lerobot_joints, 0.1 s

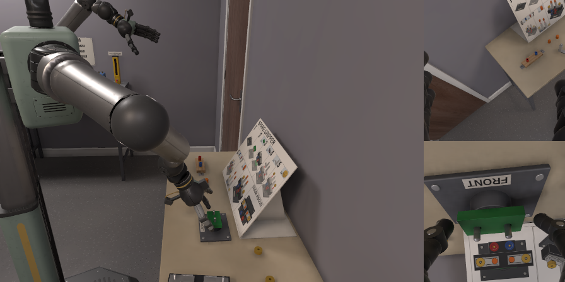R joints 80 74 -123 125 -33 -51 52, 435 -371 52, 48 -17 -86, 38 93 3, 86, tips 0 -54 145, 23 102 129, 0 50 147, -23 101 130. L joints -36 83 83 131 -70 27 165, 449 308 528, 61 -56 -57, -79 -48 -38, 126, tips 0 76 145, 23 -74 147, 0 -74 147, -23 -74 147. Torso joints 862. Camera 77 -1025 657, 44 80 -41, 88 -47 3
{"right_j1.pos": 79.9, "right_j2.pos": 74.2, "right_j3.pos": -122.9, "right_j4.pos": 125.4, "right_j5.pos": -32.8, "right_j6.pos": -51.3, "right_j7.pos": 52.5, "right_grip.pos": 68, "right_thumb_x.pos": 0.0, "right_thumb_y.pos": -53.6, "right_thumb_z.pos": 145.1, "right_index_x.pos": 23.0, "right_index_y.pos": 102.4, "right_index_z.pos": 129.4, "right_middle_x.pos": 0.0, "right_middle_y.pos": 49.8, "right_middle_z.pos": 146.6, "right_ring_x.pos": -23.0, "right_ring_y.pos": 101.4, "right_ring_z.pos": 129.9, "left_j1.pos": -35.6, "left_j2.pos": 83.3, "left_j3.pos": 83.2, "left_j4.pos": 130.8, "left_j5.pos": -70.3, "left_j6.pos": 26.9, "left_j7.pos": 164.5, "left_grip.pos": 100, "left_thumb_x.pos": 0.0, "left_thumb_y.pos": 75.8, "left_thumb_z.pos": 144.9, "left_index_x.pos": 23.0, "left_index_y.pos": -74.1, "left_index_z.pos": 146.5, "left_middle_x.pos": 0.0, "left_middle_y.pos": -74.1, "left_middle_z.pos": 146.5, "left_ring_x.pos": -23.0, "left_ring_y.pos": -74.1, "left_ring_z.pos": 146.5, "t1.pos": 862.2}

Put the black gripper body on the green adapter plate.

{"right_j1.pos": 83.3, "right_j2.pos": 75.6, "right_j3.pos": -121.8, "right_j4.pos": 127.9, "right_j5.pos": -42.5, "right_j6.pos": -51.1, "right_j7.pos": 47.2, "right_grip.pos": 68, "right_thumb_x.pos": 0.0, "right_thumb_y.pos": -53.1, "right_thumb_z.pos": 145.1, "right_index_x.pos": 23.0, "right_index_y.pos": 102.8, "right_index_z.pos": 129.1, "right_middle_x.pos": 0.0, "right_middle_y.pos": 51.0, "right_middle_z.pos": 146.6, "right_ring_x.pos": -23.0, "right_ring_y.pos": 102.0, "right_ring_z.pos": 129.3, "left_j1.pos": -35.6, "left_j2.pos": 83.3, "left_j3.pos": 83.2, "left_j4.pos": 130.8, "left_j5.pos": -70.3, "left_j6.pos": 26.9, "left_j7.pos": 164.5, "left_grip.pos": 100, "left_thumb_x.pos": 0.0, "left_thumb_y.pos": 75.8, "left_thumb_z.pos": 144.9, "left_index_x.pos": 23.0, "left_index_y.pos": -74.1, "left_index_z.pos": 146.5, "left_middle_x.pos": 0.0, "left_middle_y.pos": -74.1, "left_middle_z.pos": 146.5, "left_ring_x.pos": -23.0, "left_ring_y.pos": -74.1, "left_ring_z.pos": 146.5, "t1.pos": 862.2}
